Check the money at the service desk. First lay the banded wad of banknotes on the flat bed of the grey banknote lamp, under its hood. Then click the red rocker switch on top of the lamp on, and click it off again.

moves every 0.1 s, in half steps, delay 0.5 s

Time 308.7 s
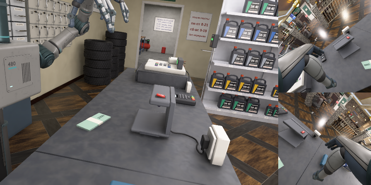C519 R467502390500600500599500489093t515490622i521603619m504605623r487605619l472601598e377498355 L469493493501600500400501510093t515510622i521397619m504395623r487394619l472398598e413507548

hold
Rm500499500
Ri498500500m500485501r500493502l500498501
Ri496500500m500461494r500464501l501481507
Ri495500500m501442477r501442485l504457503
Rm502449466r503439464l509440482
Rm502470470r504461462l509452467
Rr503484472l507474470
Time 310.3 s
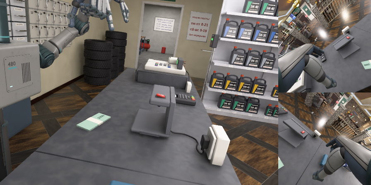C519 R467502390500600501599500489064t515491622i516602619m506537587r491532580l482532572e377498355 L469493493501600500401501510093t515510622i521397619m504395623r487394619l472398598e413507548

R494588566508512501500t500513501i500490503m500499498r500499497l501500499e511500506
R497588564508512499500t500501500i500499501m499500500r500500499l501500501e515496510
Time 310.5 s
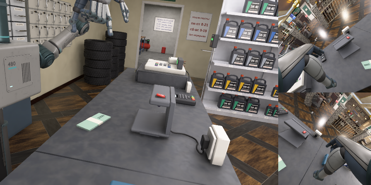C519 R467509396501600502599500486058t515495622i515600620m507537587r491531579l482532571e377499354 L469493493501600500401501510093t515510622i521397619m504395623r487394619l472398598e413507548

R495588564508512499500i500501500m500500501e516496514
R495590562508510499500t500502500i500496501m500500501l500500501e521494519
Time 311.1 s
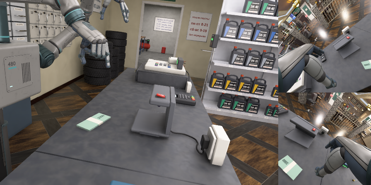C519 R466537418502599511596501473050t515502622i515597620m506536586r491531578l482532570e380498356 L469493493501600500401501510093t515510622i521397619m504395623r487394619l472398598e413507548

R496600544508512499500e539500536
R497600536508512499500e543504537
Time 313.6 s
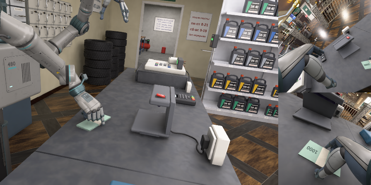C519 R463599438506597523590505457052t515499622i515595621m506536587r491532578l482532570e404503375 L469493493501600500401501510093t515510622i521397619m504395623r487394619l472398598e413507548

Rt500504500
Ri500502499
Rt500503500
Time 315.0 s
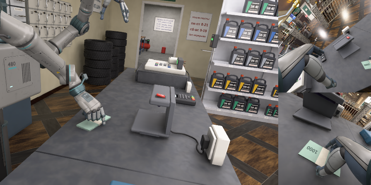C519 R463599439505597523590505457039t515511622i515595621m506535584r491531576l482531568e404503375 L469493493501600500401501510093t515510622i521397619m504395623r487394619l472398598e413507548

Rt500513498m501499496r500499496
Rm500499496r500499496l500500498
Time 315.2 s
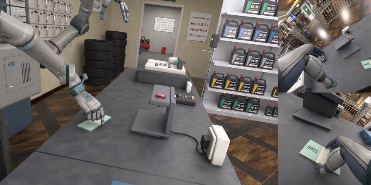C519 R463599438506597523590505457033t516515621i516593621m506534582r491530574l483531565e404503375 L469493493501600500401501510093t515510622i521397619m504395623r487394619l472398598e413507548

R500500500i501487502m500499496r500499496l500501498
R500494500
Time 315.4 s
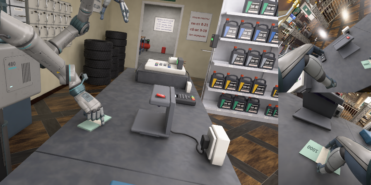C519 R463599438506597523590505457032t516516622i515593622m506533580r492530573l483530563e404503375 L469493493501600500401501510093t515510622i521397619m504395623r487394619l472398598e413507548

R500486500m500500497r500500497l500501499
R500476500
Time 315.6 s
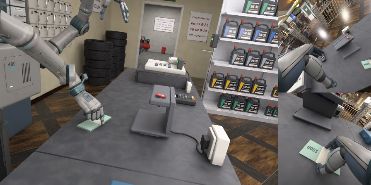C519 R463599438506597523590505457031t516515622i515592622m507532577r492529570l484530560e404503375 L469493493501600500401501510093t515510622i521397619m504395623r487394619l472398598e413507548

R504464501t501514497i500489501m500501498r500501497
R519452507500496500500t502515497e489494490
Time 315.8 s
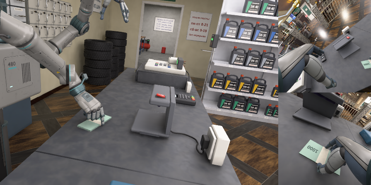C519 R463599438506597523590505457031t516516622i515592621m507532575r492528568l483530559e404503374 L469493493501600500401501510093t515510622i521397619m504395623r487394619l472398598e413507548

R538448516500490502500t503516497m500501499l501500500e501504490
R565456528500482502500i500489501e522520501
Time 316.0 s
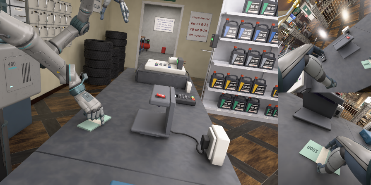C519 R463598438505597523590505457027t516518622i516589622m507531573r492528566l483531557e403502374 L469493493501600500401501510093t515510622i521397619m504395623r487394619l472398598e413507548

R590468537500478502500e541534512
R601484541502476502500e551546522
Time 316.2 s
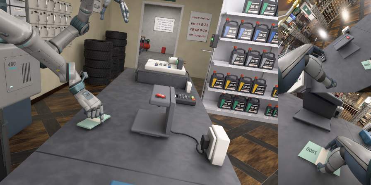C519 R463595438505597523590505457027t515517622i516588623m507531571r492528565l483531557e401501374 L469493493501600500401501510093t515510622i521397619m504395623r487394619l472398598e413507548

R603494539502476500500e555554526
R597504530502478500500e553558528
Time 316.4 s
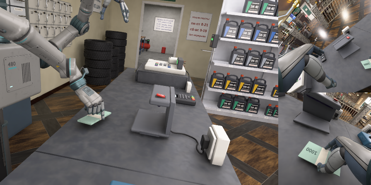C519 R466589439505597523591505459027t515517622i516587623m507532570r492529564l483531557e401501373 L469493493501600500401501510093t515510622i521397619m504395623r487394619l472398598e413507548

R582510522502480500500e543554524
R551510511e526536516
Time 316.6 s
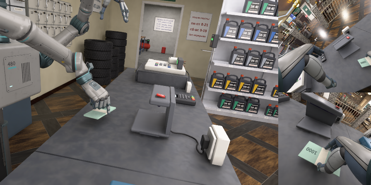C519 R474585443502597523594506466028t516517622i516587623m507532570r492529564l483531556e405505374 L469493493501600500401501510093t515510622i521397619m504395623r487394619l472398598e414507548

R521504505500496498500
hold
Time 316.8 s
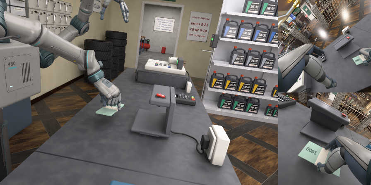C519 R485584447499597523596507474028t516517622i516587623m507533570r492529564l483531556e411511377 L469493493501600500400501510093t515510622i521397619m504395623r487394619l472398598e413507548

hold
R500500500
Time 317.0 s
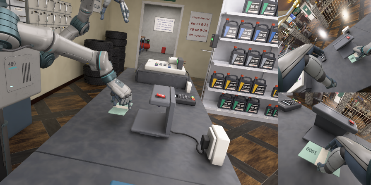C519 R492584450497597523598508480028t516517622i516587623m507533570r492529564l483531556e414514379 L469493493501600500400501510093t515510622i521397619m504395623r487394619l472398598e413507548

hold
R504504499
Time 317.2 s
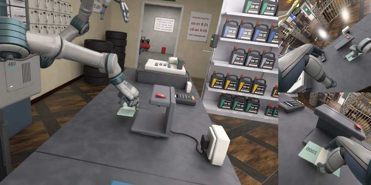C519 R499585451495597523599509485028t516517622i516587623m507533570r492529564l483531556e418519381 L469493493501600500401501510093t515510622i521397619m504395623r487394619l472398598e413507548

R525514498
R545524496500502500500t500516496
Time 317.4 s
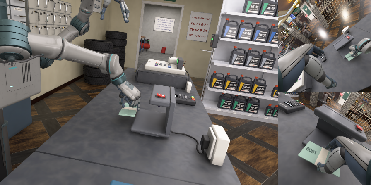C519 R499585451495597523599508486028t516517622i516587623m507533570r492529564l483531556e418519381 L469493493501600500401501510093t515510622i521397619m504395623r487394619l472398598e413507548

R551530495
R545528494
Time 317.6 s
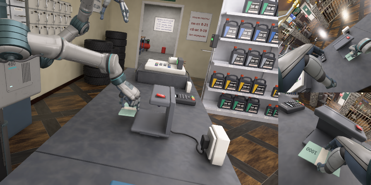C519 R499585451496597523599508486028t516517622i516587623m507533570r492529564l483531556e418519381 L469493493501600500401501510093t515510622i521397619m504395623r487394619l472398598e413507548

R533522495
R521518497
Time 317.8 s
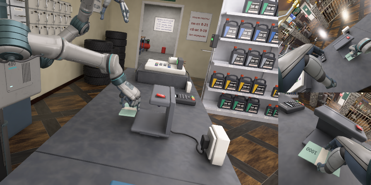C519 R500586451496597523599508486028t516517622i516587623m507533570r492529564l483531556e419520382 L469493493501600500401501510093t515510622i521397619m504395623r487394619l472398598e413507548

R510510497
Re502508498
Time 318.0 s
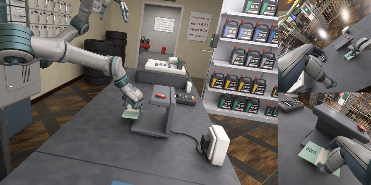C519 R504588451495597523599508485027t516517622i516587623m507533570r492529564l483531556e420522384 L469493493501600500401501510093t515510622i521397619m504395623r487394619l472398598e413507548

hold
hold
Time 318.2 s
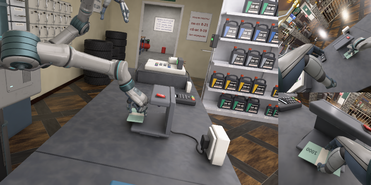C519 R510592450495597523599509485027t514517622i516587623m507533570r492529564l483531556e423527387 L469493493501600500400501510093t515510622i521397619m504395623r487394619l472398598e413507548

R502502500t501516497
R502498500t501508499i500494500m500500504r500500502l501500503
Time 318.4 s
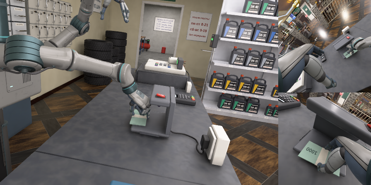C519 R512593450495597523599508485028t514516622i516586623m507533570r492529564l483531556e423528388 L469493493501600500401501510093t515510622i521397619m504395623r487394619l472398598e413507548

R500496500500500498500t501494501i500503500m500502509r499501507l500500505
R498494502499500494500t501484500i500509498m499503514r499500509l499501512
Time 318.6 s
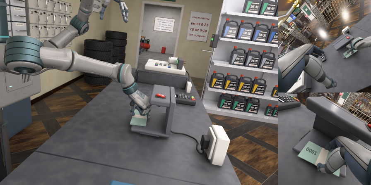C519 R512593450496597523599508485028t515516622i516586623m507533570r492529564l483531556e423529387 L469493493501600500401501510093t515510622i521397619m504395623r487394619l472398598e413507548

R490490501499500492500t500483499i499510498m499503512r499502510l499500508
R477490503499500490500t500486499
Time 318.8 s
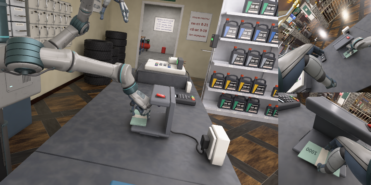C519 R512593450495597524599508485028t515516622i516586623m507533570r492529564l483531556e423529387 L469493493501600500401501510093t515510622i521397619m504395623r487394619l472398598e413507548

R447492506499500492500t500495499i500502499m500501504r500501503l500501502e479460477
R417494512499500496500t500499500r500501502l500501504e470450471
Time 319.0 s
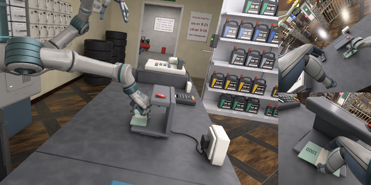C519 R513593450496597523599508485028t514516622i516586623m507533572r492529566l483531557e423528387 L469493493501600500401501510093t515510622i521397619m504395623r487394619l472398598e413507548

R403498514498498498500l500501504e468450473
R407502513e471458480
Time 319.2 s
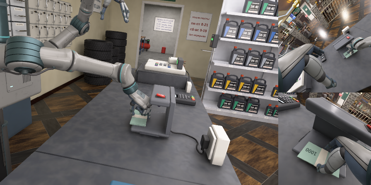C519 R512592450498597523599506485041t515507623i516591622m506534581r491529573l482531564e423526386 L469493493501600500401501510093t515510622i521397619m504395623r487394619l472398598e413507548

R426508509
R452514507
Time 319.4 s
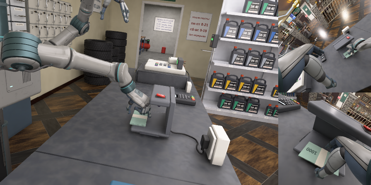C519 R510591450501597523599503485051t515500622i515595621m506535585r491530576l482531566e422525386 L469493493501600500401501510093t515510622i521397619m504395623r487394619l472398598e413507548

R485514504
R514512500
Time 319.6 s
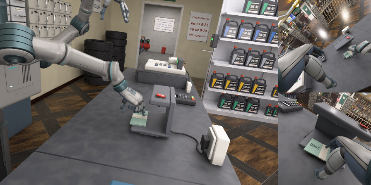C519 R499590452503597522599500485052t515499622i515595621m506536587r491531578l482532569e417517381 L469493493501600500401501510093t515510622i521397619m504395623r487394619l472398598e414507548

R541506494
R558502490
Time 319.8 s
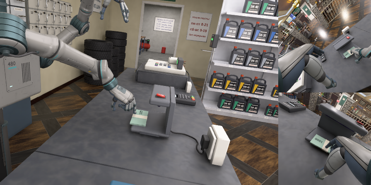C519 R490591453504597522599499486052t515499622i515595620m506536587r491531579l482532570e414513380 L469493493501600500401501510093t515510622i521397619m504395623r487394619l472398598e414507548

R566500489e521534507
R562502491e521536507
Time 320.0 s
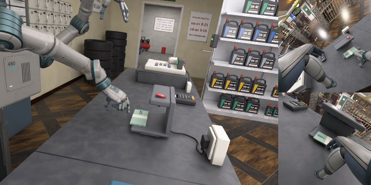C519 R486592454504597522599499486052t515499622i515595620m506536587r491531579l482532570e414512380 L469493493501600500401501510093t515510622i521397619m504395623r487394619l472398598e414507548

R546502492
R525500498
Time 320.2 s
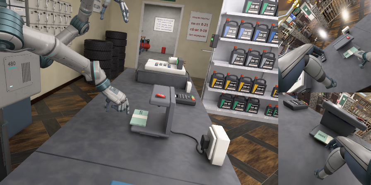C519 R488593453503598522599500486052t515499622i515595620m506536587r491531579l482532570e415514381 L469493493501600500401501510093t515510622i521397619m504395623r487394619l472398598e413507548

R510498499
hold
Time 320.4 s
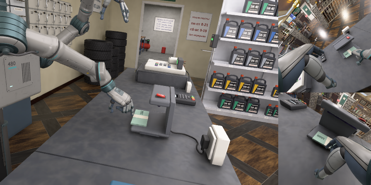C519 R493593452503598522599500486052t515499622i515595621m506536587r491531579l482532570e416515382 L469493493501600500401501510093t515510622i521397619m504395623r487394619l472398598e413507548

hold
hold
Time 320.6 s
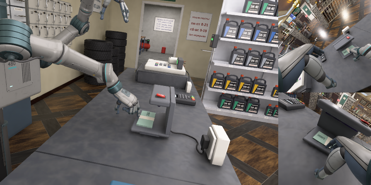C519 R500594451503598522599500486052t515499622i515595621m506536587r491531579l482532570e419520382 L469493493501600500401501510093t515510622i521397619m504395623r487394619l472398598e413507548

hold
hold
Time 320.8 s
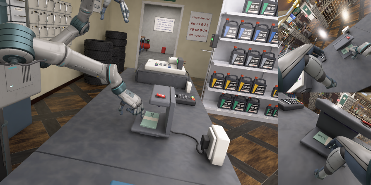C519 R504594451503598522599500486052t515499622i515595621m506536587r491531579l482532570e420521383 L469493493501600500401501510093t515510622i521397619m504395623r487394619l472398598e414507548

hold
hold
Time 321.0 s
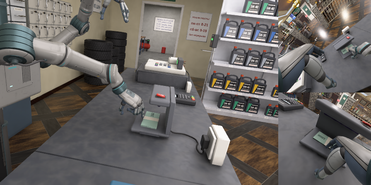C519 R504593451503598522599500486052t515499622i515595620m506536587r491531579l482532570e420521383 L469493493501600500401501510093t515510622i521397619m504395623r487394619l472398598e414507548

hold
hold
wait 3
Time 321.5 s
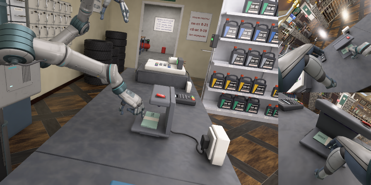C519 R504593451503598522599500486052t515499622i515595620m506536587r491531579l482532570e420521383 L469493493501600500401501510093t515510622i521397619m504395623r487394619l472398598e414507548

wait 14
R498498500
R488482498
R479460493
R476436484498500500500
R477420474494500499500e470464473
R485412467490500497500e469466477
R493410465486500496500e468464485
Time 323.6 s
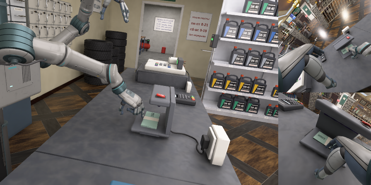C519 R503592451503598522599500486052t515499622i515595620m506536587r491531579l482532570e419520383 L469493493501600500401501510093t515510622i521397619m504395623r487394619l472398598e413507548

R501414464484500496500e475470492
R510414461484500496500e480476497
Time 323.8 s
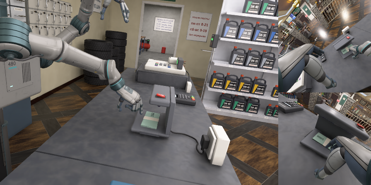C519 R500585449503598521599500486052t515499622i515595620m506536587r491531579l482532570e416516381 L469493493501600500401501510093t515510622i521397619m504395623r487394619l472398598e414507548

R528422460484502498500e491486505
R544438462486502498500
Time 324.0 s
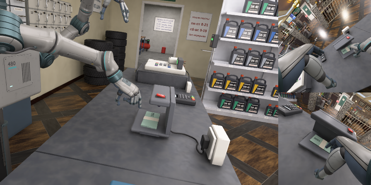C519 R498576446505598518599498485052t515499622i515595620m506536587r491531579l482532570e412512378 L469493493501600500401501510093t515510622i521397619m504395623r487394619l472398598e413507548

R559472472486500496500
R561502481488500496500
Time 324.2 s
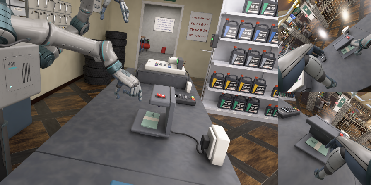C519 R498569443506599514599496486052t515499622i515595620m506536587r491531579l482532570e411510377 L469493493501600500401501510093t515510622i521397619m504395623r487394619l472398598e413507548

R544512490492500497500
R521506497
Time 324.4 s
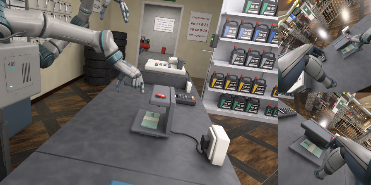C519 R500557437508599507599493486052t515499622i515595620m506536587r491531579l482532570e408507377 L469493493501600500401501510093t515510622i521397619m504395623r487394619l472398598e413507548

hold
R500498500
